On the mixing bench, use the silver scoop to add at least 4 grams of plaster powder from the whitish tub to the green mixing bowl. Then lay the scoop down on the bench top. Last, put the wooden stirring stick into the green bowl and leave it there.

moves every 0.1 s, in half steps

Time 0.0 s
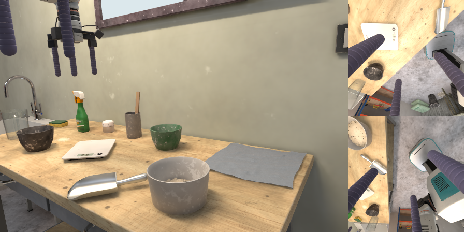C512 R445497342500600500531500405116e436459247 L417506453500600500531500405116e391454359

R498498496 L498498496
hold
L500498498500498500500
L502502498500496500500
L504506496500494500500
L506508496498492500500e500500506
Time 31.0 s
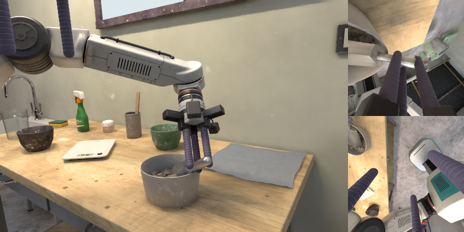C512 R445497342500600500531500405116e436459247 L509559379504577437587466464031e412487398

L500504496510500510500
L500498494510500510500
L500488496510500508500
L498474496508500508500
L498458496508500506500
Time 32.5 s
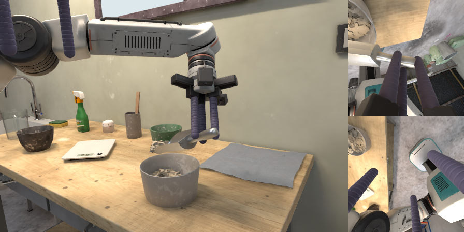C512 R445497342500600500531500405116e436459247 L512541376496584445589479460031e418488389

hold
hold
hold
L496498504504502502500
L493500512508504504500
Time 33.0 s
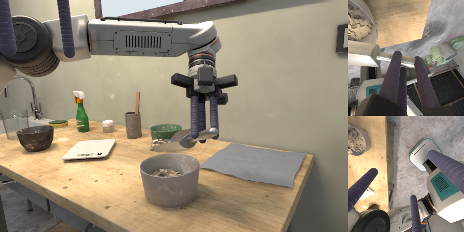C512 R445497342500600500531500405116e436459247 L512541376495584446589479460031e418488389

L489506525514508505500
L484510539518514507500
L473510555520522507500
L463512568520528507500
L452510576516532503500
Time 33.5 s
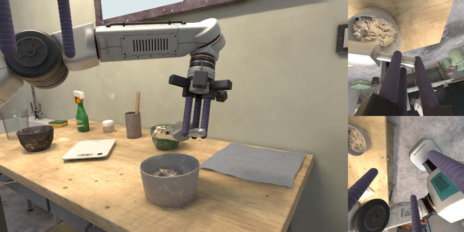C512 R445497342500600500531500405116e436459247 L506544392481591464580493441031e423495388

L444508581510534500500
L440502585506536500500
L440504587504536500500
L440506591504536498500
L442506593504534498500
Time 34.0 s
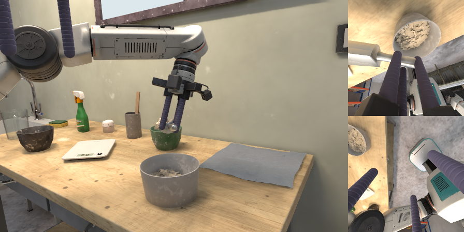C512 R445497342500600500531500405116e436459247 L491546417473593475555494417031e416491397

L442504593504534498500
L444502593504532498500
L448502593504532498500
L450504592504530498500
L456504584504526498500
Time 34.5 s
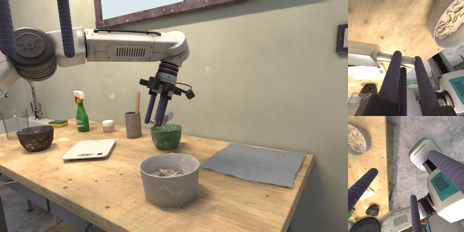C512 R445497342500600500531500405116e436459247 L477548443469594485528494404031e409491407

L463502570504522500500
L474500547504516500500
L485498527502510500500
L492496510
hold
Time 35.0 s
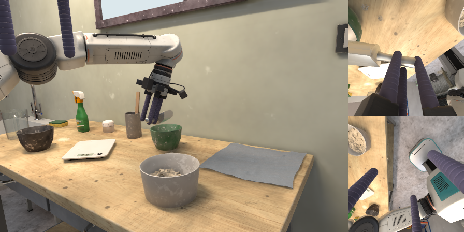C512 R445497342500600500531500405116e436459247 L473549454468594490518495402031e407493411

L498496496502500498500
hold
L496496496
hold
hold
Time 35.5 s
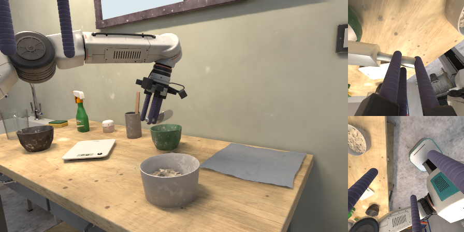C512 R445497342500600500531500405116e436459247 L473548454469594490517495402031e406492411

L498496498500500496500
L498496498496500490500
L500492498491498484500
L500490500489496477500
L502490502485496471500
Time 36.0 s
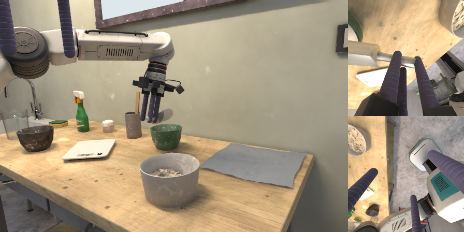C512 R445497342500600500531500405116e436459247 L473548454483597482518485403031e400489415

L504490502482496469500
L504490502482494467500
L506490502482494467500
L506488502482494467500
L506488500480492469500
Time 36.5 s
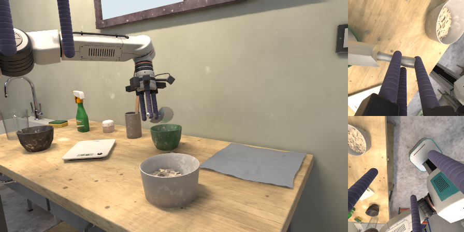C512 R445497342500600500531500405116e436459247 L476546455513593465515463408031e384487426

L504490502480490469500
L506490502482490467500
L506490502482490467500e442528539
L504488500482490469500
L504490500482488469500
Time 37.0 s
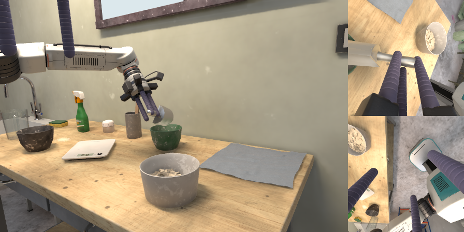C512 R445497342500600500531500405116e436459247 L477544457540579453510446417031e367492436

L504488500482488469500
L502490500480488469500
L502490500483486471500
L502490500483486471500
L502488498482486469500
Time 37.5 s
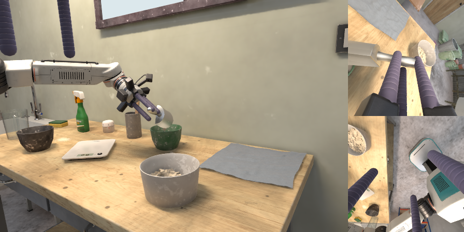C512 R445497342500600500531500405116e436459247 L479542457568552448500429430031e350502443

L502488498482484469500
L500488500483484471500
L500490500483486475500
L500490498485488479500
L500492498491490484500
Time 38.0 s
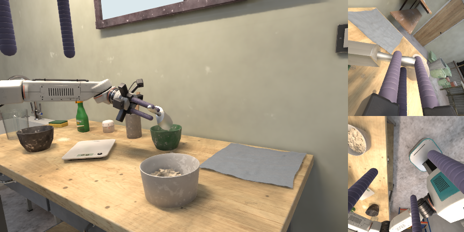C512 R445497342500600500531500405116e437459247 L480540458584526452491420441031e337516447

L500494498495494488500
L500494496498498494500
hold
hold
hold
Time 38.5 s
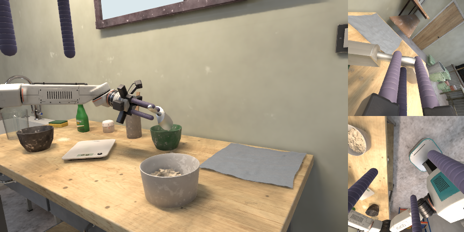C512 R445497342500600500531500405116e437459247 L480540458586522453489419442031e335519447

hold
hold
hold
L498494496
hold
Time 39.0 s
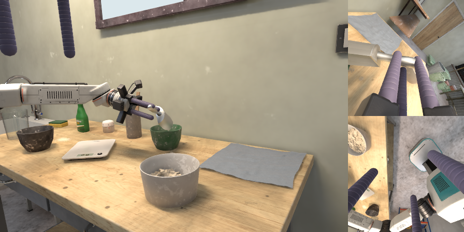C512 R445497342500600500531500405116e436459247 L480540458586522453489419442031e335519447

L498496496
hold
hold
L496496496502502502500
L494494496504504506500
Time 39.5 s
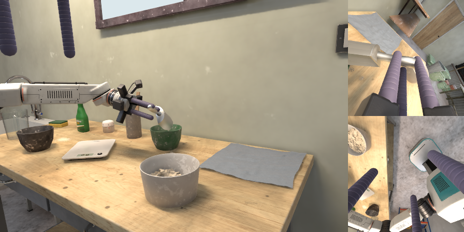C512 R445497342500600500531500405116e436459247 L480540458585524453490419442031e336518447

L490490496509508512500
L486490495513514515500
L484490491515518521500
L480490491517518525500
L475492489519518525500
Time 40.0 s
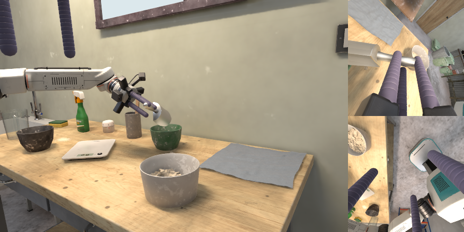C512 R445497342500600500531500405116e437459247 L476538457571545446496426433031e342508445

L471494485517520525500
L467498484517520525500
L463502484519518525500
L459506480519518525500
L457508478519518525500
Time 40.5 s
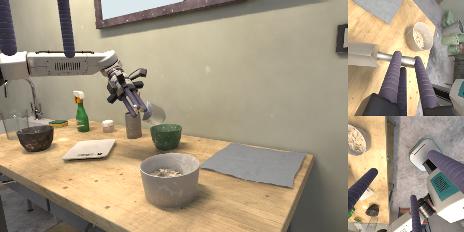C512 R445497342500600500531500405116e436459247 L466539453548569445500438422031e348497441

L457510478519516525500
L455510478521516527500
L457510476521516527500
L457510478519516525500e515474485
L457510478519514525500
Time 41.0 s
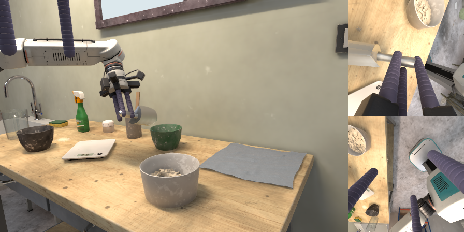C512 R445497342500600500531500405116e437459247 L454543448521587455501453412031e351488436

L457510480521514525500
L457510478521514527500
L459508476523514527500
L459510478523512525500
L459514480523510525500
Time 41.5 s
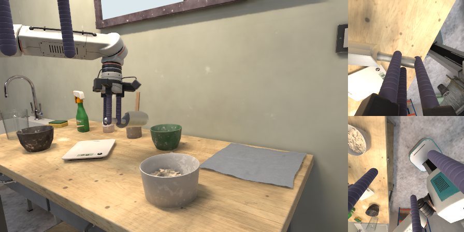C512 R445497342500600500531500405116e437459247 L443547442494596473499473404031e353479430

L463520482523510527500
L467528482523510527500e533480478
L473542485523510525500
L479556487523508525500
L486568491523506525500
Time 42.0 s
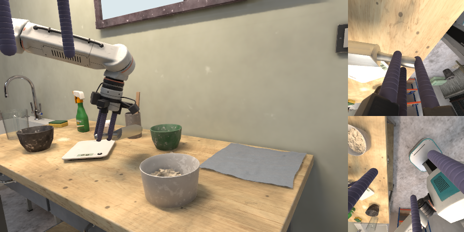C512 R445497342500600500531500405116e436459247 L436559439468595496495494400031e361472423

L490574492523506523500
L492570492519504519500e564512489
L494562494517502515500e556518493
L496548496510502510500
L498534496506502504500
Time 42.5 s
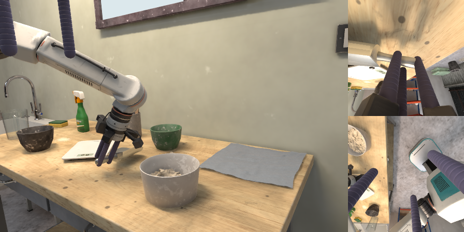C512 R445497342500600500531500405116e436459247 L434577438453588510492507401031e377475419

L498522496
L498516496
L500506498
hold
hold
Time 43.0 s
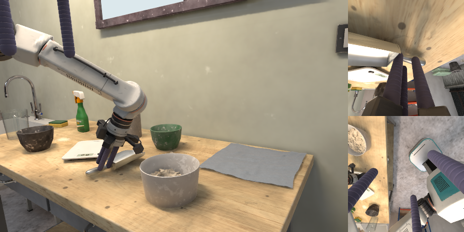C512 R445497342500600500531500405116e436459247 L435580438454588511492508401023e378476420

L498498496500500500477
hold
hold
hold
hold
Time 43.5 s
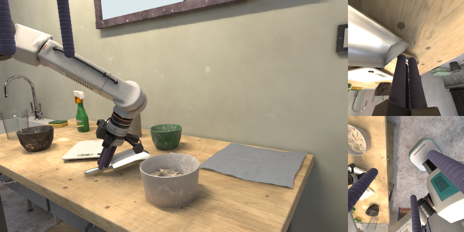C512 R445497342500600500531500405116e436459247 L435580438454588511492508401009e378476420

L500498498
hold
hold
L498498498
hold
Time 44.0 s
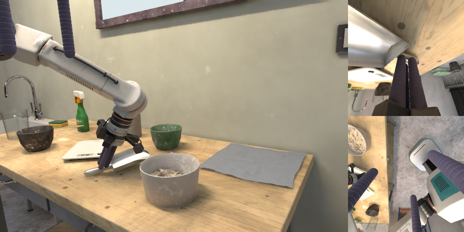C512 R445497342500600500531500405116e436459247 L435580438454588511492508401009e378476420

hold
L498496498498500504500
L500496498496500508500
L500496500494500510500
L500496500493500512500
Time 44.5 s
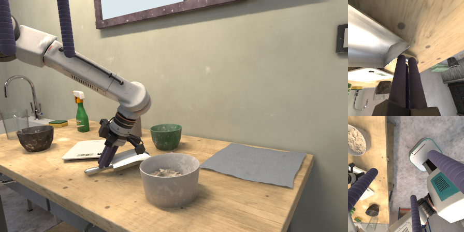C512 R445497342500600500531500405116e436459247 L435579438448585508491504400009e382477419

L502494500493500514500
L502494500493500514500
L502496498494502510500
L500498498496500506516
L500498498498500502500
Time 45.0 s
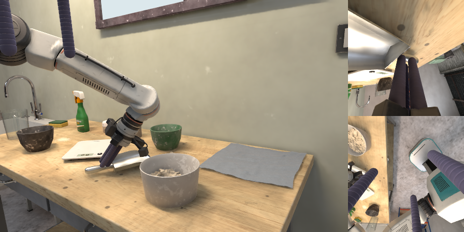C512 R445497342500600500531500405116e436459247 L436578438440580503491497400014e389480417

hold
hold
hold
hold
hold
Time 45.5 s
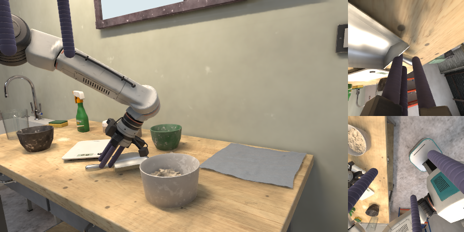C512 R445497342500600500531500405116e436459247 L436578438440580503491497400025e389480417

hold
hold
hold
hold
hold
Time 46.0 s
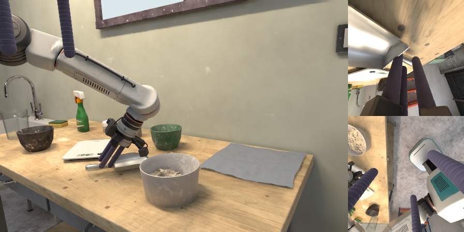C512 R445497342500600500531500405116e436459247 L436578438440580503491497400025e389480417

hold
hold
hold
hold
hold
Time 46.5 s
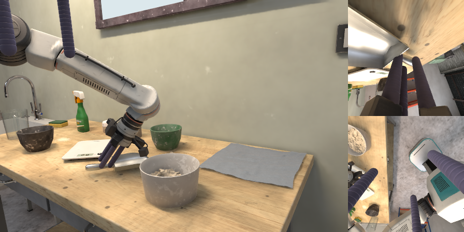C512 R445497342500600500531500405116e436459247 L436578438440580503491497400025e389480417

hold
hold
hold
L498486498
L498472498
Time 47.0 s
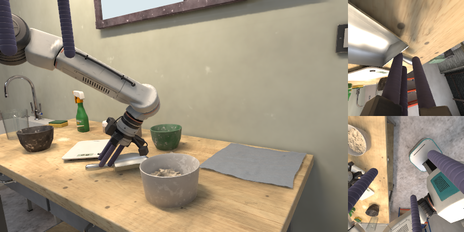C512 R445497342500600500531500405116e436459247 L436577439440580503491497400025e389479416

L498450498e494486490
L498432502502500498537e487478489
L501424524504506494500e476476495
L504422548503514488500e466482506
L507434572507520482500e457494520
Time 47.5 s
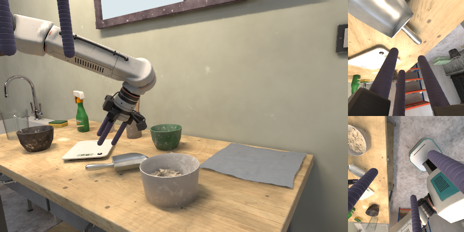C512 R445497342500600500531500405116e437459247 L437558446446584510484501401060e382473415

L510448586509524480500e451504528
L510456590511526479500e452512534
L510458590513526479500e450516536
L508460588515526479500e450520536
L506462588515526479500e450524536
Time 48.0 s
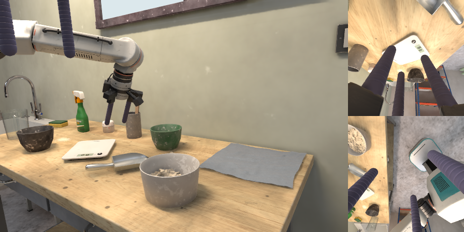C512 R445497342500600500531500405116e437459247 L439547472468590529462516409062e367476425

L506464588517526481500e452528534
L506466588519526481500e456532534
L508466586519528483500e455534532
L508466586521528483500e459534530
L506466586521526485500e461538528
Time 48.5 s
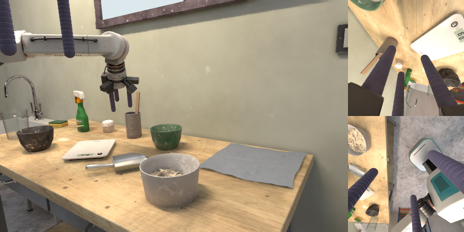C512 R445497342500600500531500405116e437459247 L441538496493587549446538425062e353484433

L506466584523526485500e465540528
L506466586525526485500e467540526
L508464586525524487500e471542523
L508466586525524489500
L510472586527524489500
